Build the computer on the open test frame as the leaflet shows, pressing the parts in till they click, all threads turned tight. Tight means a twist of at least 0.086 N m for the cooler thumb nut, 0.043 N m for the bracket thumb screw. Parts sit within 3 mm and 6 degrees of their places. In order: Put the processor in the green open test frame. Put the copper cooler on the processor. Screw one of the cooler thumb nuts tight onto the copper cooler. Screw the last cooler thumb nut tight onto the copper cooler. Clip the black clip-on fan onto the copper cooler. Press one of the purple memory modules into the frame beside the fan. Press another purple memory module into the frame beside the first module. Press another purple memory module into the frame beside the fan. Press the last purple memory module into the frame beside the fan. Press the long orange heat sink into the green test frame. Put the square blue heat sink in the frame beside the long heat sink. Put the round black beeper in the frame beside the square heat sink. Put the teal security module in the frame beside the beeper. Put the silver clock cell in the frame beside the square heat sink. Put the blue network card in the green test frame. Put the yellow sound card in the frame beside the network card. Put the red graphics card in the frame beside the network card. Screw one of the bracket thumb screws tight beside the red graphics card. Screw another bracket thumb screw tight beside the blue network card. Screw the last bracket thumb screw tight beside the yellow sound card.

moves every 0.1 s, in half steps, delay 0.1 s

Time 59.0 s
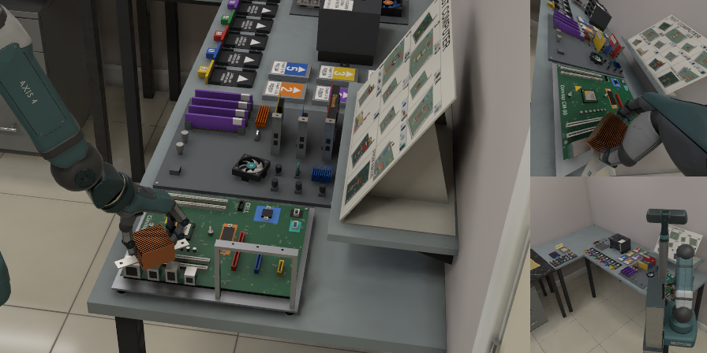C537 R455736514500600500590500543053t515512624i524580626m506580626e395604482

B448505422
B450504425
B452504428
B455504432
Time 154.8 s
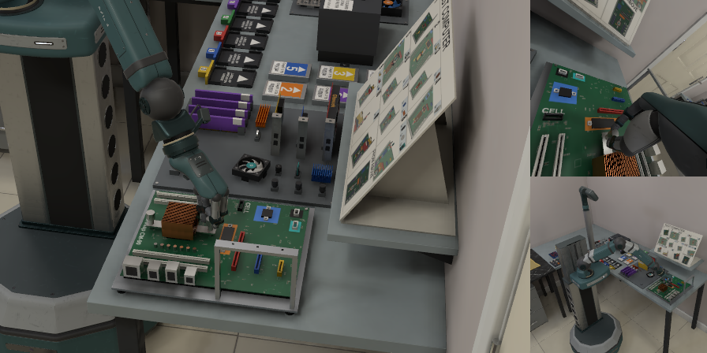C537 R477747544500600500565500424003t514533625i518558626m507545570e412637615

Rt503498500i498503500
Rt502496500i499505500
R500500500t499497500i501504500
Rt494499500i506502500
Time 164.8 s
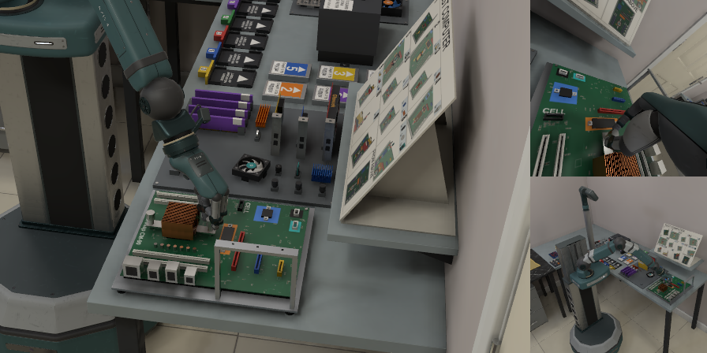C537 R477747544500600500565500424006t517531625i515560626m507545570e412637615

Rt494499500i506502500
Rt489502500i510498500
Rt488505500i512495500
Rt492507500i507494500
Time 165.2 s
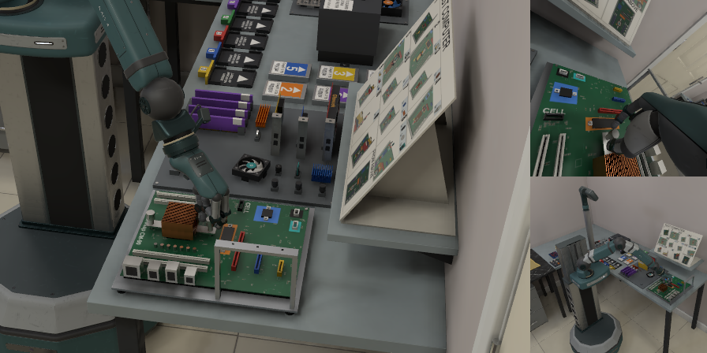C537 R478747544500600500565500424006t507532625i526561626m507545570e412637615

R497498499t499508499i501492499
Rt506510498i495489497
Rt510511498i494488496
R500500500t510506499i496492497
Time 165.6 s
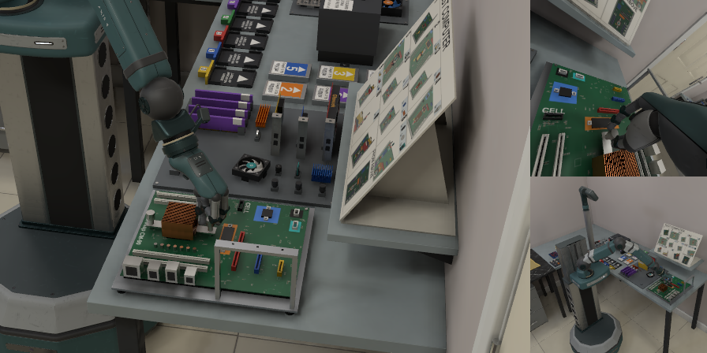C537 R477747544500600500565500424000t506538624i526554625m507545570e412637615

Ri496493497
Rt510507498
R503500501t510508498i495492497
Rt510509497i495491496
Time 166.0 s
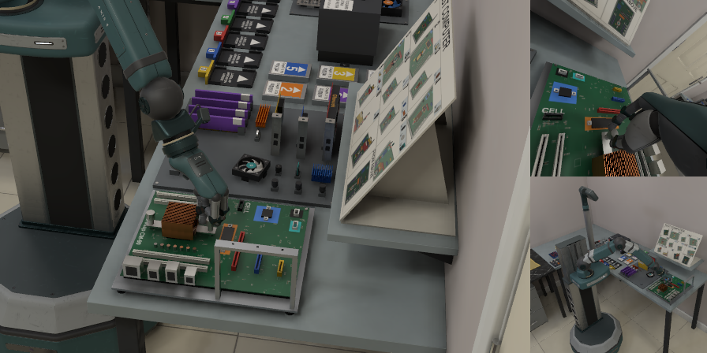C537 R477747544500600500565500424000t508536625i524555626m507545570e412637615

Rt510510497i495491496
Rt510511496
Rt510512496i498490496
hold
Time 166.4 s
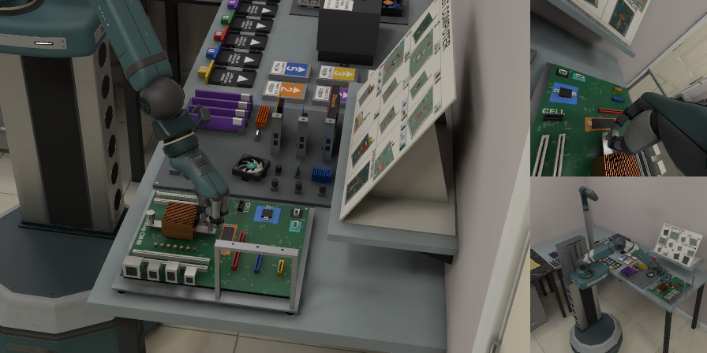C537 R477747544500600500565500424003t512533625i518558626m507545570e412637615

Rt505510497i499491497
Rt504503499i499498499
Rt504496500i499505500
hold
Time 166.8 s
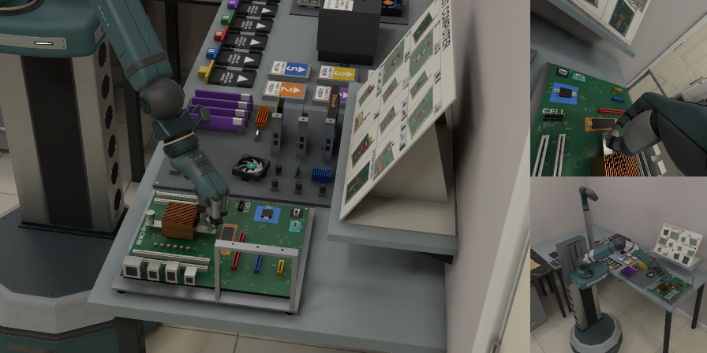C537 R478747544500600500565500424006t516531625i516559626m507545570e412637615

Rt502497500i500504500
Rt500499499
R497500499t499499499i501501500
Rt500500501i500499500
Rt499500501i499501500m500500502
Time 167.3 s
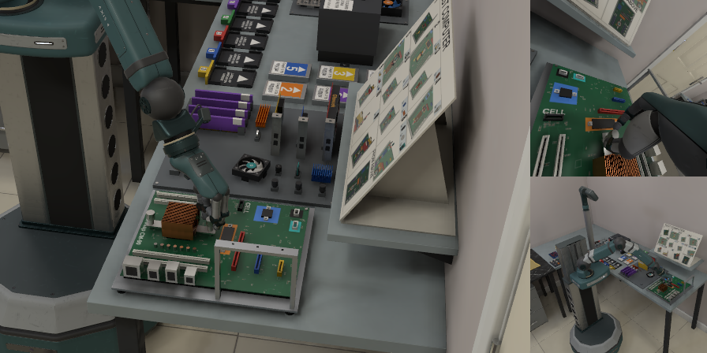C537 R477747544500600500565500424010t517529624i516563626m507545570e412637615

Rt498501500m499499504
hold
Rt499507500i501495500m500499503
Rt499505500
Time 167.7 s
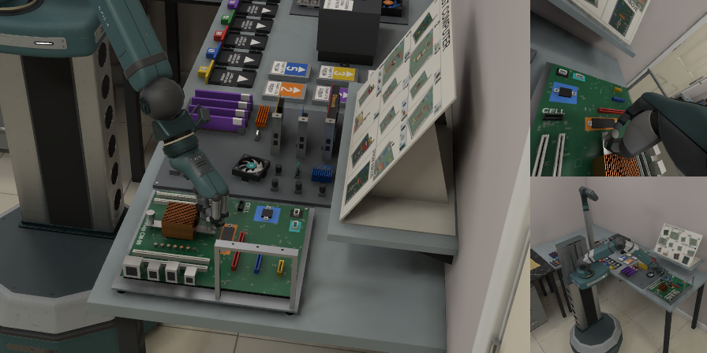C537 R477747544500600500565500424010t516529624i515564626m506544573e412637615

Rt500505500i501494500m500500501
Rt500500499i500494500
Rt500505498i500496498m500500499
Rt501510497i501493497m500500497
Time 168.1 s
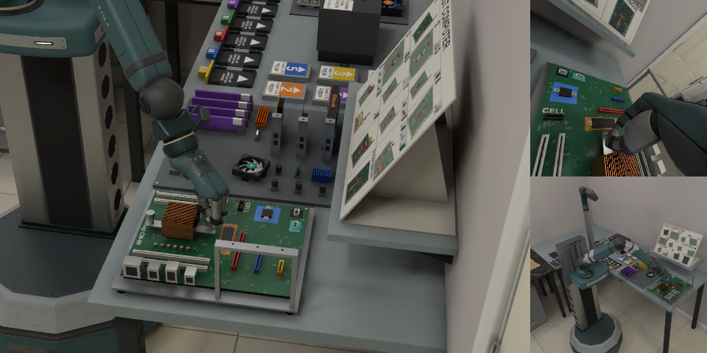C537 R477747544500600500565500424005t515531625i516559626m506543574e412637615

Rt501514496i502491496
Rm500500497
Ri501490497m500500497
Rm500500497
Rm500500497
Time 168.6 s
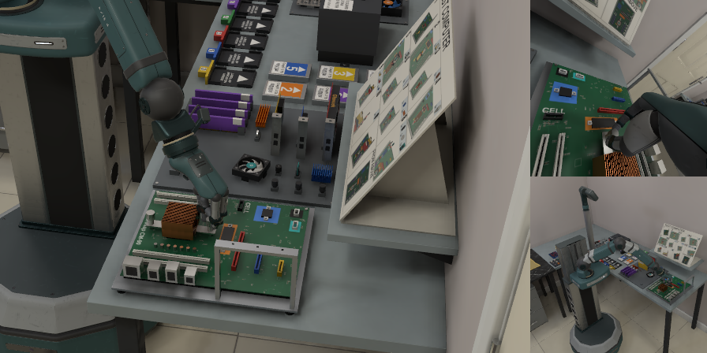C537 R477747544500600500565500424003t515533624i516559625m506544570e412637615

hold
Rt501512497m500500497
hold
Rm500500497
hold
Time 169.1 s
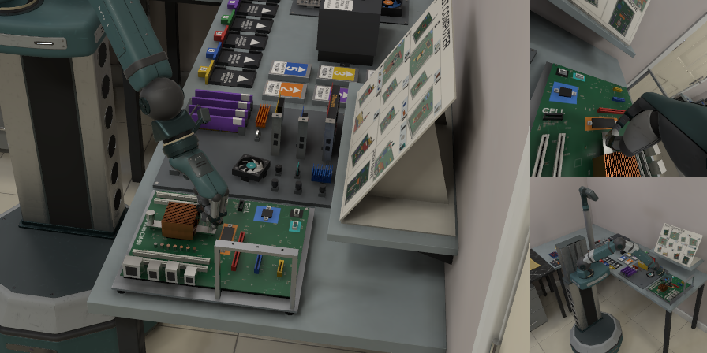C537 R477747544500600500565500424003t515533625i516558625m506544566e412637615

Rm500501497
hold
hold
hold
hold
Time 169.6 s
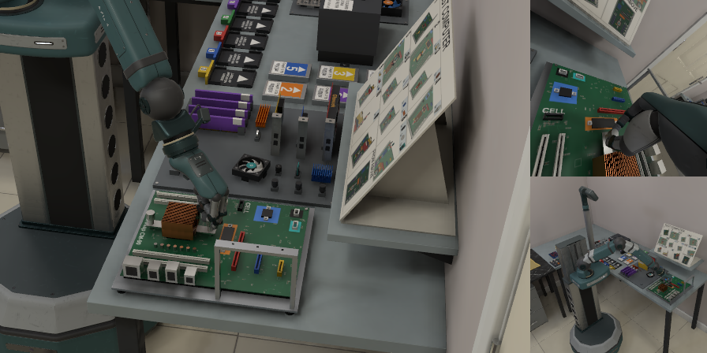C537 R477747544500600500565500424004t515533625i516559626m507545563e412637615

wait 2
Rt501508498i501492498m500500501
Rt500498500i500502500m500500502
Rt499495500i500505500m500500503
Rt496497500i504504500
Rt491500500i508501500m500500502
Rt489504500i511496500m500500502
Rt490506500i509494500
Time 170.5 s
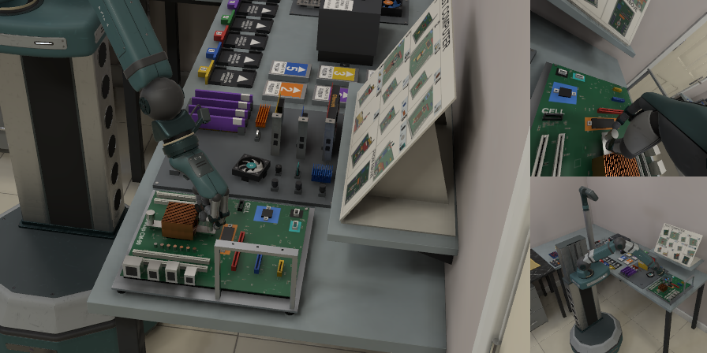C537 R477747544500600500565500424009t511529625i520562626m507545566e412637615

Rt496507499i503493499m500500502
Rt504509499i497490498
Rt509511499i494488497
Rt510507500i495492498
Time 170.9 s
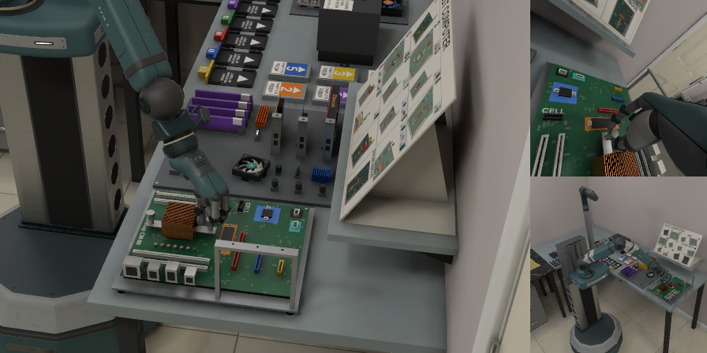C537 R477747544500600500565500424000t504537624i527554625m507545568e412637615

Rt510506499
hold
Rt510507498i496492496m500500501
R501500502t510508497i496492496
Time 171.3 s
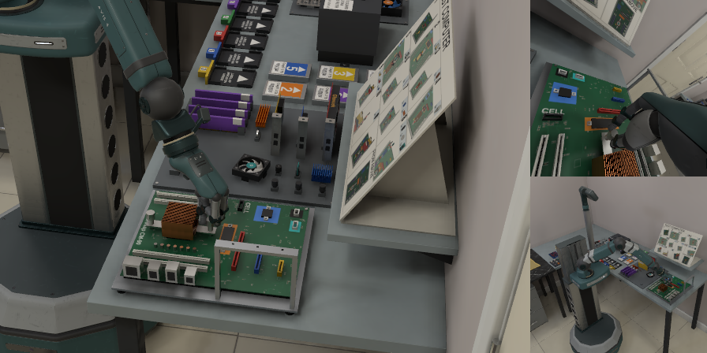C537 R477747544500600500565500424000t507536625i524555626m507545569e412637615

Rt510509497i495491496
Rt510510497
Ri497490496
Rt509512496
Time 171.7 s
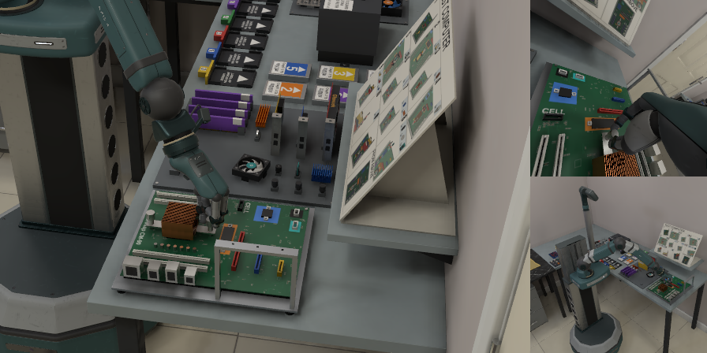C537 R478747544500600500565500424003t511533625i518557626m506545569e412637615

Rt505500500i498501500
Rt504497500i499504500
Rt503496500i499505500
Rt499497499i501503499
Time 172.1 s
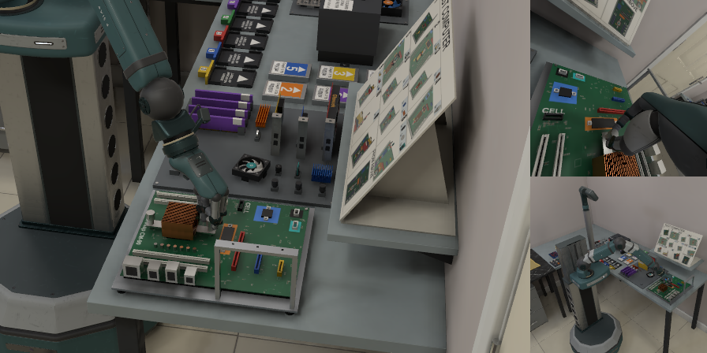C537 R477747544500600500565500424006t515531625i515560626m507545569e412637615

Rt493499500i506501500
R497500499t489503500i511497500
Rt488506500i511495500
Rt493507499i506494499
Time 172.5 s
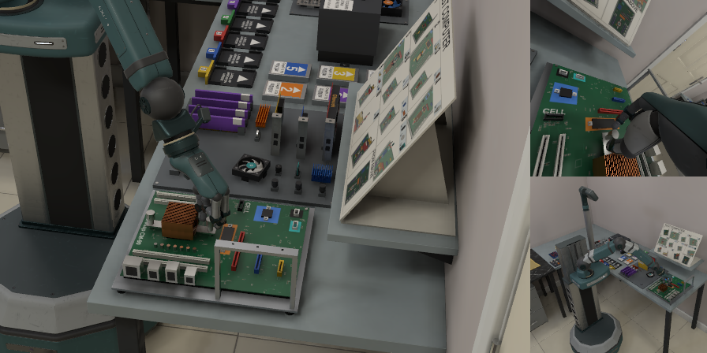C537 R478747544500600500565500424009t510530625i522562626m507545570e412637615

Rt500508499i499492498
Rt507510499i495489498
Rt509511499i494489497
Rt510506500i496492498
